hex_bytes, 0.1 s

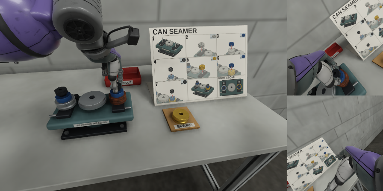R 393 115 188, -64 56 53, 66 4 75, 96, tips 15 -12 123, 21 106 124, 4 106 125, -13 107 122. L -85 208 339, 1 100 -1, 3 -1 -100, 24, tips 15 -27 124, 25 -66 126, 6 -67 125, -10 -41 58. Base. Camera 343, 0 59 81, 100 0 0

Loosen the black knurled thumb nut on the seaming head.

8008008008008008000008008008008008008008008008008008008008037FC7FD8087FC554E73800800800800800800800800800800800800800800800
